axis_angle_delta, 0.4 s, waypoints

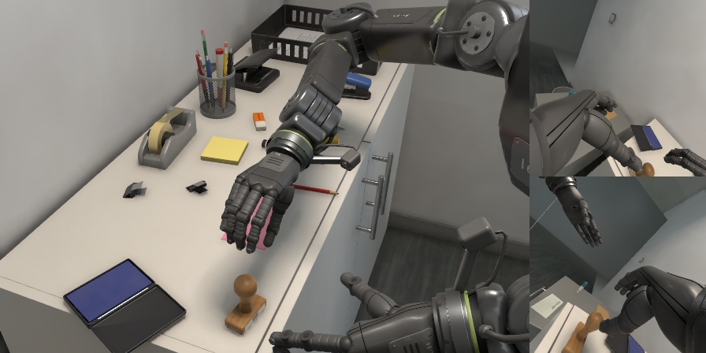R 453 -159 923, 44 36 -83, 64 52 56, 53, tips 13 6 105, 17 72 105, 3 72 105, -10 73 102, -23 75 92. L 464 15 983, 30 -89 -34, -92 -36 13, 81, tips 13 10 103, 18 -89 104, 3 -89 105, -11 -90 102, -24 -88 86. Camera 648 323 1398, -31 -75 -58, -92 39 0

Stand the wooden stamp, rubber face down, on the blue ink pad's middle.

right position: 2.1 1.3 -5.0; gripper: 4.4; thumb: 0.0 0.6 0.0; index: 0.0 -0.6 0.0; middle: 0.0 -0.6 0.0; ring: 0.0 -0.7 0.0; little: 0.0 -0.7 0.0
left position: 0.0 0.0 0.0; rotation: -0.48 -0.87 0.02 0.1
